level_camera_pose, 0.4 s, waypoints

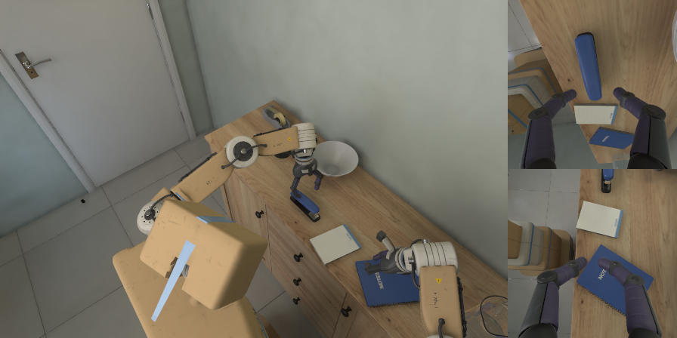R 272 965 455, -29 87 41, 81 0 58, 16, tips 0 -16 146, 0 16 146. L 113 1021 760, 8 98 -16, 89 0 45, 57, tips 0 41 146, 0 -32 146. Camera 1131, -6 76 65, 100 8 0
R568741364471587541581500558016t500500500i500500500 L528755440508598484589500545057t500500500i500500500

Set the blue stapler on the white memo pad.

R568741364471587541581500558015i500500501 L526762444514597479582501557058t500497500i500495500
